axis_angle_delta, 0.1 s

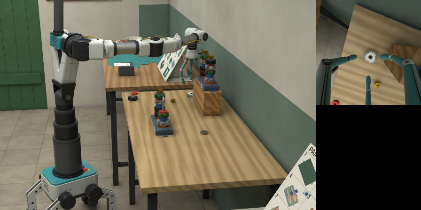R 757 -218 99, -1 0 -100, -59 -81 0, 85, tips 0 -49 199, 42 24 200, -42 24 199. Base. Camera -896 -2324 917, 52 78 -34, 83 -55 0

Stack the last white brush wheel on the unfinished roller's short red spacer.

position: 0.5 -0.7 -4.1; rotation: -0.10 -0.66 0.74 0.6; gripper: 8.6; thumb: 0.0 0.0 0.0; index: 0.1 0.0 0.0; middle: -0.1 0.0 0.0
base: 0.0 0.0 0.0
